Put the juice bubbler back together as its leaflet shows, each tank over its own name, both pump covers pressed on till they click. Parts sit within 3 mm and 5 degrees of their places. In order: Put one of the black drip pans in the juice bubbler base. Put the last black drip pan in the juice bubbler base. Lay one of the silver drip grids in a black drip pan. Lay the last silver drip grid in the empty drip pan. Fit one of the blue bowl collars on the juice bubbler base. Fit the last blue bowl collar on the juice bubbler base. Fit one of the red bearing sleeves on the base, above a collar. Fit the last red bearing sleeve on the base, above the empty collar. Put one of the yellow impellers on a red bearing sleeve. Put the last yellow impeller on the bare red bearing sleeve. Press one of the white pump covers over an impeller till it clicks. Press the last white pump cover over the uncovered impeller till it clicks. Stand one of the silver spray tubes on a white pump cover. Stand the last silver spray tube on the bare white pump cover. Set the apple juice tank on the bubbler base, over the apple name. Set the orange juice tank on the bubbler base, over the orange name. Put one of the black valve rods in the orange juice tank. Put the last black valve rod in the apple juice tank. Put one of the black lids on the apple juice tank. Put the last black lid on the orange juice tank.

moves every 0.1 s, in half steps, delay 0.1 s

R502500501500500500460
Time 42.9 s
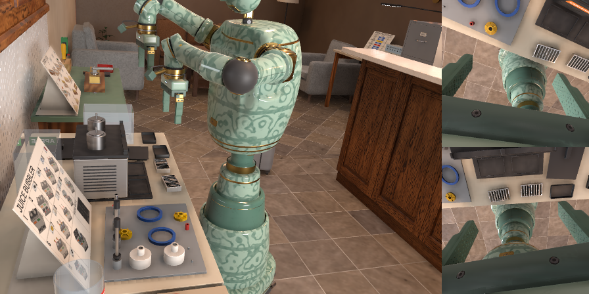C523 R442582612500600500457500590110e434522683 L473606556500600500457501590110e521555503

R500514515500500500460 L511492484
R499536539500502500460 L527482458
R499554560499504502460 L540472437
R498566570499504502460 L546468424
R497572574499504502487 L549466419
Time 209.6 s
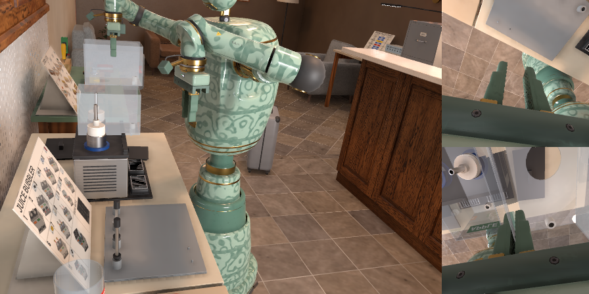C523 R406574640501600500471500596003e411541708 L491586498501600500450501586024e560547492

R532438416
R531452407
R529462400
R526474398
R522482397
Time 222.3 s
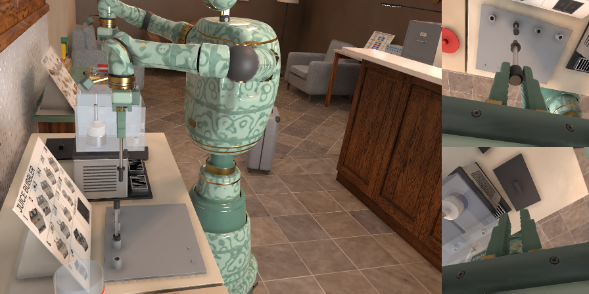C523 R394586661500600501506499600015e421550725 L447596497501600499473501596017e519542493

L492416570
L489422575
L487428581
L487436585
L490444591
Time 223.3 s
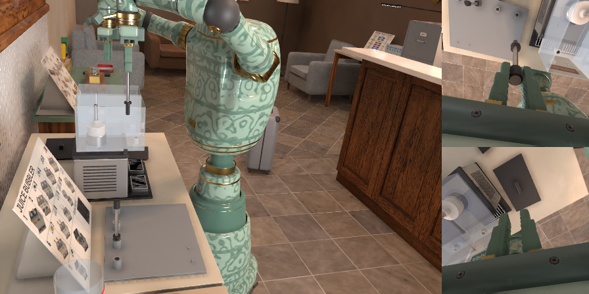C523 R394586661500600501506499600015e421550725 L441567544502600499473501596017e503516510

L498486607
L498488607
L494492605
L493498603
L495506599502498501500
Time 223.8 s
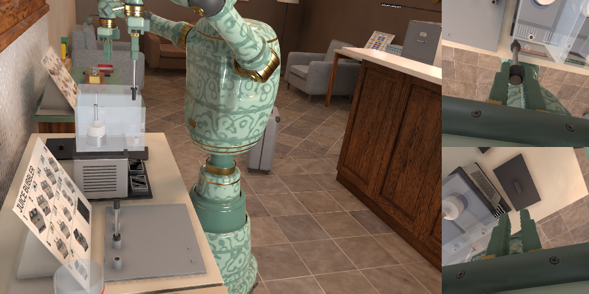C523 R394586661500600501506499600015e421550725 L440564570502600499473501596017e495510522

L496524574
L497546535
L500562506
R501498498 L501566498
L501562498
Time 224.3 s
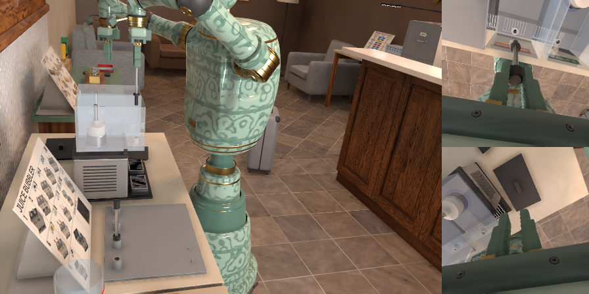C523 R394586661500600500506500600015e421550725 L439576583501600500472501596017e486512530

L500554500
L500538500
hold
L503502499
hold
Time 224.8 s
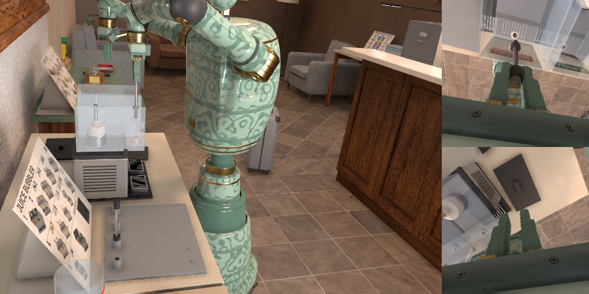C523 R394586661500600500506500600015e421550725 L439586583501600500472500596017e483518528

hold
L500524500
L503548499
R500500500 L504556500
L504552500499502502500
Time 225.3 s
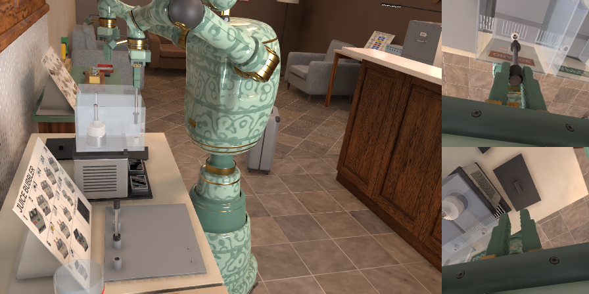C523 R394586661500600500506500600015e421550725 L439594583501600500472500596017e481522527

L504542500
L502526501
L500520500
L501518498
L501516498
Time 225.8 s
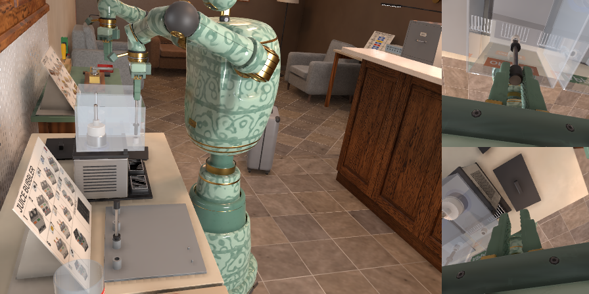C523 R394586661500600500506500600015e421550725 L440602583501600500473501596017e479526527

L502518501
L502524501
L500532500
L500536500
L500536500
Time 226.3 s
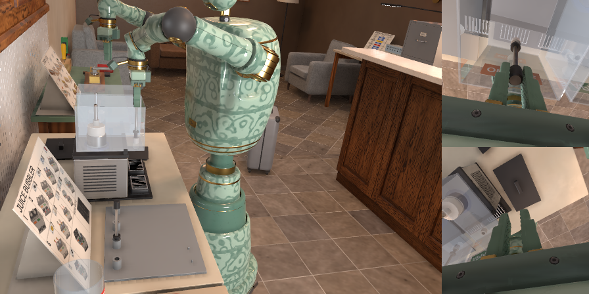C523 R394586661500600500506500600015e421550725 L440610583501600500473500596017e477531527

L500520500
L502506501
hold
hold
L500500500500500500510
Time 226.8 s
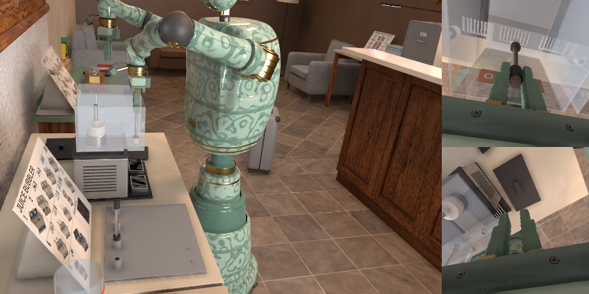C523 R394586661500600500506500600015e421550725 L440613583500600500473500596017e476533527

hold
hold
hold
hold
L503476499500500500511
L503454499
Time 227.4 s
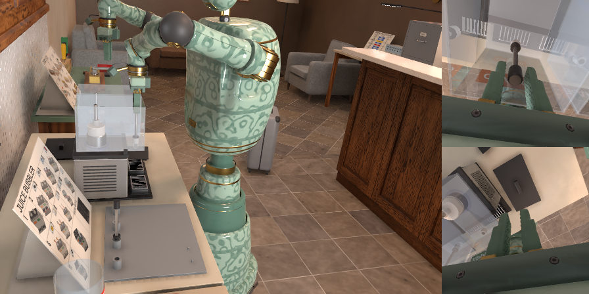C523 R394586661500600500506500600015e421550725 L439613583500600500473501596027e476533527

L501446496
L501448486
L501458453
L502472419
L504486403
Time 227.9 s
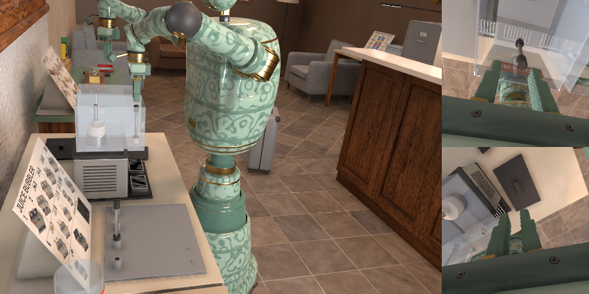C523 R394586661500600500506500600015e421550725 L440600576500600500473500596038e485525520

L506498399
L507508397
L505518401
L504532403
L505544407
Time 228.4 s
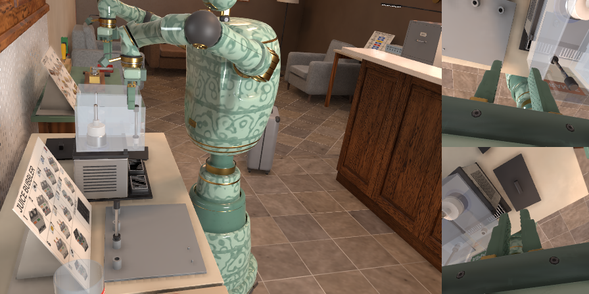C523 R394586661500600500506500600015e421550725 L441601551500600500473500596038e496530507

L505548412
L506550414
L506552414
L507550412
L509550413
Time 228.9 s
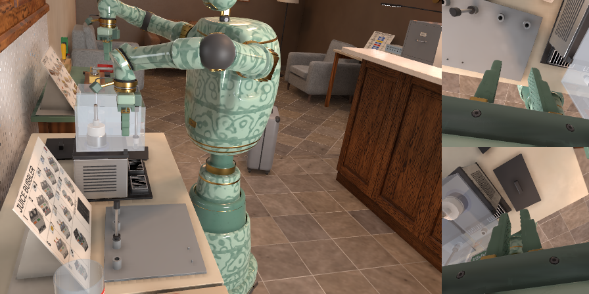C523 R394586661500600500506500600015e421550725 L442614527501600500473500596038e505542498

L509552413500500500500
L508552415
L508554415
L508556421
L509558428
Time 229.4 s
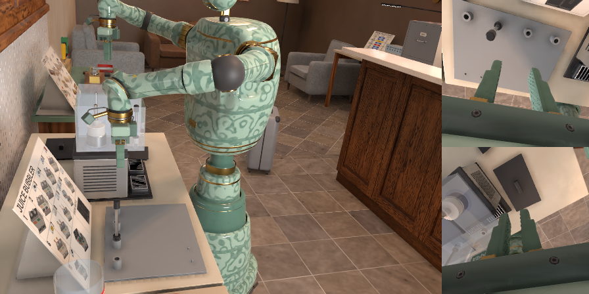C523 R394586661500600500506500600015e421550725 L445630501502600501473500596038e513555493

L505554455
L502550479
L498530495
hold
hold
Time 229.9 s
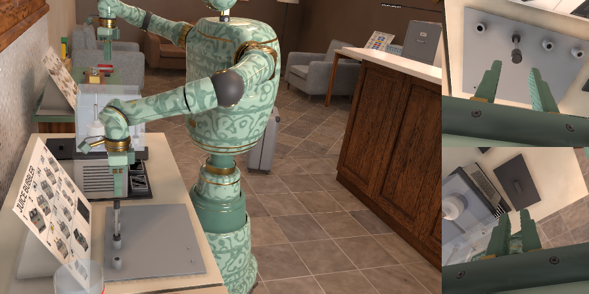C523 R394586661500600500506500600015e421550725 L446642492502600501473500596038e512561493

hold
L500520500
L497542501497500501500
L497546501
L498536499
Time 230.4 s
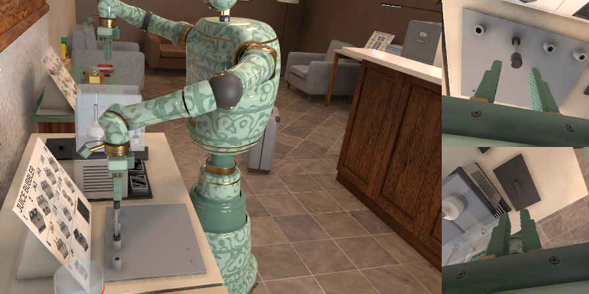C523 R394586661500600500506500600015e421550725 L446647492501600500473500596038e511564494

L499534502
L500530500
L502518501
hold
hold
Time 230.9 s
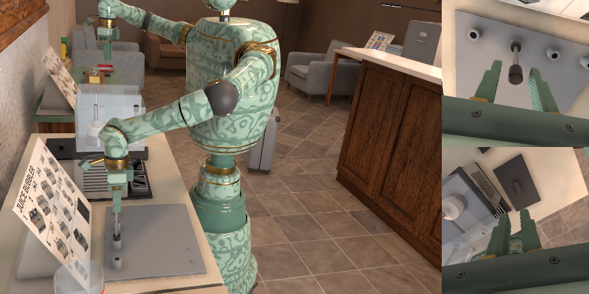C523 R394586661500600500506500600015e421550725 L445655492501600499474501596038e509568495

hold
L500500500500500500463
hold
hold
hold
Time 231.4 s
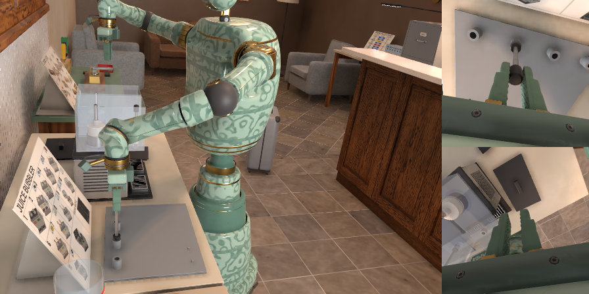C523 R394586661500600500506500600015e421550725 L445656492501600499474501596017e509568495

L500494500
L500476500
L501456503
L503442508
L505436515
L506430539e514452493
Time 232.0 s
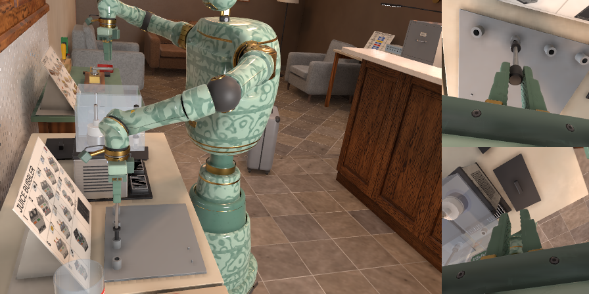C523 R394586661500600500506500600015e421550725 L445647493501600499474501596017e511564494

L510426562
L513426574
L515428577
L516428579
L516428579
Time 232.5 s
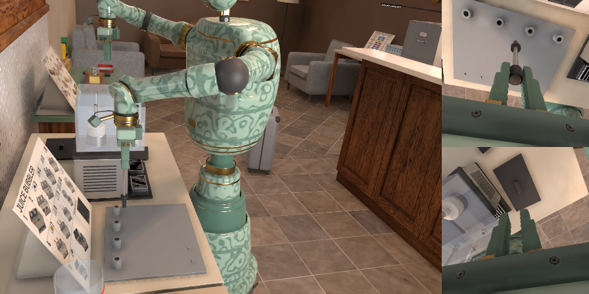C523 R394586661500600500506500600015e421550725 L448626511500600499473501596017e515549493

L515428581
L514428583
L514430583
L514430583
L514432583503500499500
